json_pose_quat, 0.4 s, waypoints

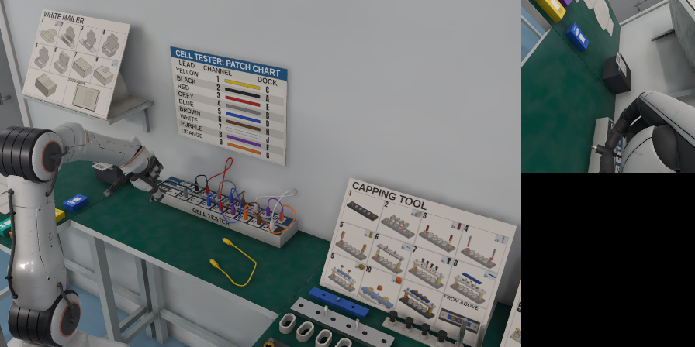R 668 48 97, 39 -32 -86, 64 77 0, 0, tips 25 53 154, 26 81 156, 9 64 89, -14 61 80, -31 60 72. Base. Camera -620 -691 983, 83 26 -49, 29 -96 -1
{"arm": {"position": [0.668, 0.048, 0.097], "rotation": [0.247, 0.326, 0.908, -0.086], "gripper": 0.000, "thumb": [0.025, 0.053, 0.154], "index": [0.026, 0.081, 0.156], "middle": [0.009, 0.064, 0.089], "ring": [-0.014, 0.061, 0.080], "little": [-0.031, 0.060, 0.072]}, "base": [0.000, 0.000, 0.000]}

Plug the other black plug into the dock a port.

{"arm": {"position": [0.720, 0.053, 0.106], "rotation": [0.436, 0.352, 0.810, -0.171], "thumb": [0.026, 0.063, 0.150], "index": [0.028, 0.071, 0.151], "ring": [-0.014, 0.062, 0.079], "little": [-0.030, 0.059, 0.072]}}
